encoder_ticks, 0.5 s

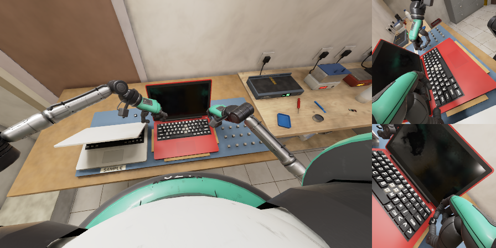R joints -4 34 -19 115 23 -60 11, 411 -183 917, 1 0 -100, 95 32 1, 5, tips 18 32 106, 19 60 108, 6 44 64, -10 41 57, -22 41 52. L joints 54 45 -74 93 90 -60 -45, 417 102 954, -10 8 -99, -10 99 9, 27, tips 16 -18 107, 16 -77 108, 6 -43 74, -10 -41 66, -21 -39 59. Torso joints 419. Base. Head -7 58. Camera 71 -8 1464, 53 -6 -85, -11 -99 0
1999,2431,1837,3360,2310,1362,2174,5,18,32,106,19,60,108,6,44,64,-10,41,57,-22,41,52,2665,2558,1209,3108,3075,1360,1540,27,16,-18,107,16,-77,108,6,-43,74,-10,-41,66,-21,-39,59,419,0,0,2048,1974,2703

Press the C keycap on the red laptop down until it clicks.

2011,2280,1752,3357,2069,1280,2326,0,17,35,105,19,55,106,6,44,65,-11,42,57,-21,41,52,2617,2658,1263,2997,3167,1444,1427,27,15,-17,107,16,-77,108,6,-43,74,-10,-41,65,-21,-39,60,420,0,0,2048,1975,2702
